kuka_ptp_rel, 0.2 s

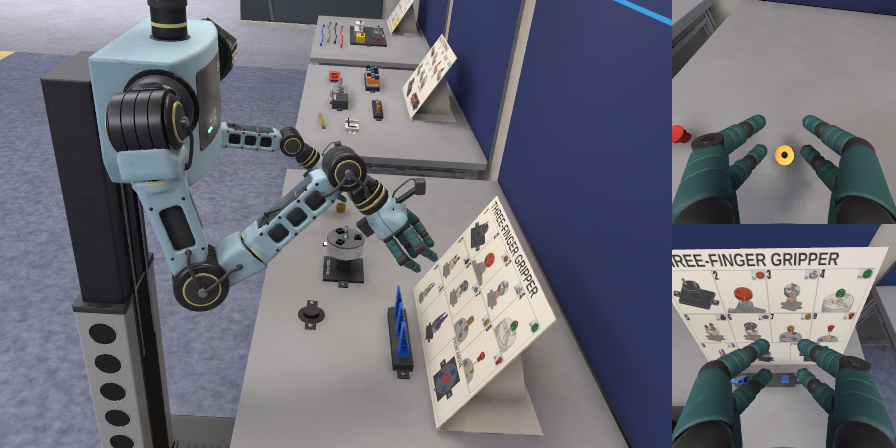R joints 8 2 -17 124 -8 -89 106, 519 -151 260, 69 0 -73, 0 -100 0, 28, tips 19 -22 131, 19 22 131, -19 22 131, -19 -22 131. L joints -35 22 24 108 34 -35 86, 393 468 70, 72 15 -68, 21 -98 0, 37, tips 19 27 131, 19 -27 131, -19 -27 131, -19 27 131. Torso joints 872. Base. Camera 341 -1059 837, 2 87 -50, 100 1 6

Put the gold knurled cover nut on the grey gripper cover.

R: GRIP(27.8)
L: PTP_REL {A1 0.17, A2 1.19, A3 -1.70, A4 -2.88, A5 1.93, A6 3.05, A7 -2.19}
L: GRIP(37.3)
